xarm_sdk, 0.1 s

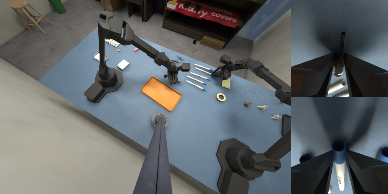R 528 -164 15, -4 49 -87, -100 -8 0, 13. L 322 45 16, 21 -46 -87, 88 48 -4, 11. Camera -113 30 642, 30 20 -93, 54 -84 0
right.set_servo_cartesian([527.7, -164.2, 15.2, -179.8, 29.7, -85.3])
right.set_gripper_position(169)
left.set_servo_cartesian([321.8, 44.8, 15.7, -177.3, 30.0, 120.0])
left.set_gripper_position(137)

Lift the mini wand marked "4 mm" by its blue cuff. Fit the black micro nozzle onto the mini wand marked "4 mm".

right.set_servo_cartesian([516.7, -160.3, 22.6, -180.7, 29.2, -85.8])
right.set_gripper_position(117)
left.set_servo_cartesian([318.7, 46.7, 31.1, -177.3, 30.1, 119.3])
left.set_gripper_position(82)
